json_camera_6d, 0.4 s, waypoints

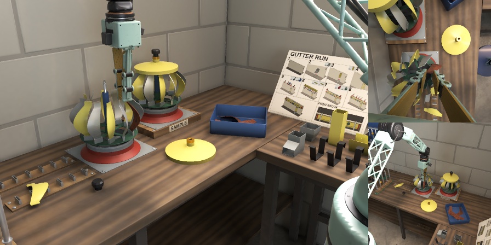R -202 -98 1209, -1 93 37, 60 30 -74, 22. Base. Camera 1371, -1 -92 -38
{"arm": {"position": [-0.202, -0.098, 1.209], "rotation": [0.800, -0.214, 0.561, 0.600, 0.302, -0.741], "gripper": 0.022}, "base": [0.000, 0.000, 0.000]}

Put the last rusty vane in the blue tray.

{"arm": {"position": [-0.206, -0.108, 1.201], "rotation": [0.800, -0.239, 0.551, 0.600, 0.302, -0.741], "gripper": 0.011}, "base": [0.000, 0.000, 0.000]}
